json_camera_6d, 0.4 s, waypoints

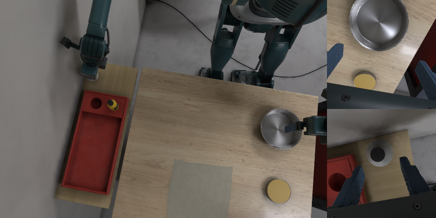R -256 -144 863, -30 13 94, 17 -97 19, 55. L 437 65 733, 1 19 98, 100 6 -2, 110. Base. Camera 922, -1 -19 -98
{"right": {"position": [-0.256, -0.144, 0.863], "rotation": [-0.937, -0.221, -0.270, 0.175, -0.967, 0.186], "gripper": 0.055}, "left": {"position": [0.437, 0.065, 0.733], "rotation": [0.064, -0.980, 0.188, 0.998, 0.061, -0.019], "gripper": 0.110}, "base": [0.000, 0.000, 0.000]}

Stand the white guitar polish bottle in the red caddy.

{"right": {"position": [-0.281, -0.138, 0.915], "rotation": [-0.937, -0.220, -0.273, 0.173, -0.967, 0.186], "gripper": 0.055}, "left": {"position": [0.437, 0.065, 0.733], "rotation": [0.064, -0.980, 0.188, 0.998, 0.061, -0.019], "gripper": 0.110}, "base": [0.000, 0.000, 0.000]}
